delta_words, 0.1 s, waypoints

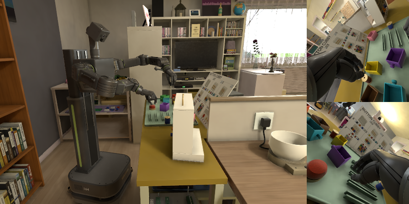R -9 343 1190, 33 94 -2, 94 -33 -7, 11, tips 12 28 105, 20 51 105, 5 51 106, -9 34 56, -18 32 50. L 132 247 1352, 8 99 -12, -57 14 81, 6, tips 12 -31 104, 20 -48 105, 5 -49 105, -8 -34 55, -18 -33 50. Base. Camera 1200, -1 27 96, 100 2 0

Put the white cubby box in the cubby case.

R left 15 down 1 away 104 tipnear 1 cw 1 close 1t500500500i500500500m500500500r500500500l500500500 L away 1 tipnear 1 close 1t500500500i500500500m500500500r500500500l500500500 B500500500
